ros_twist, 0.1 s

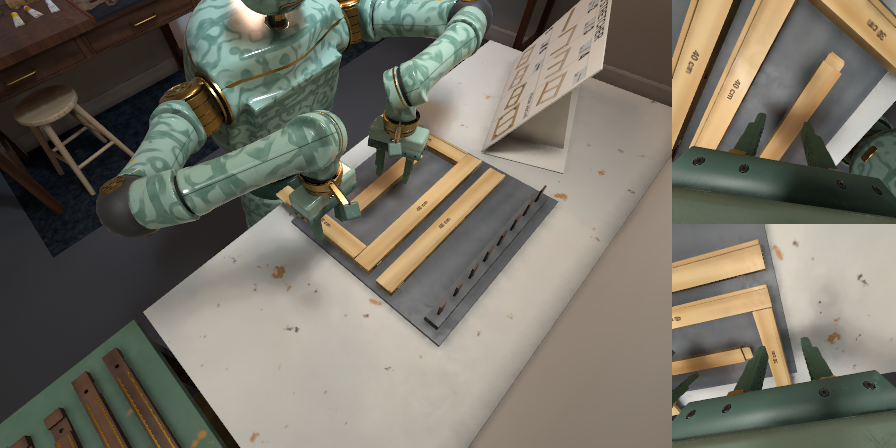R 521 -211 123, 0 1 -100, 1 -100 -1, 47. L 501 -1 74, 1 -10 -100, -95 -33 3, 50. Base. Camera 835 -448 688, -44 36 -82, 70 71 -7

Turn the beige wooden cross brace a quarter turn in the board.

right_twist: {linear: {x: 0.000, y: 0.000, z: 0.000}, angular: {x: 0.00, y: 0.00, z: 0.00}}
right_gripper: {position: 0.047}
left_twist: {linear: {x: -0.062, y: 0.039, z: -0.037}, angular: {x: 0.24, y: -0.03, z: -0.92}}
left_gripper: {position: 0.050}
cmd_vel: {linear: {x: 0.000, y: 0.000}, angular: {z: 0.00}}
